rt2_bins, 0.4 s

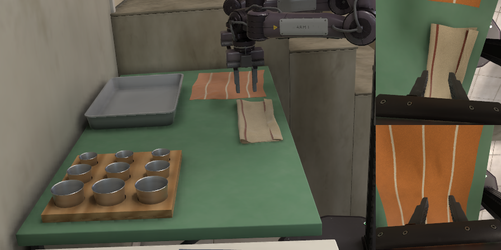R 391 -209 82, 0 0 -100, -98 -19 0, 40. L 335 86 82, -1 0 -100, -98 -19 1, 40. Base. Camera 188 1600 556, 20 -91 -36, -98 -19 -8

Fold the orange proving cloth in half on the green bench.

0 128 127 128 128 128 128 162 128 127 128 128 128 128 163 175 70 108
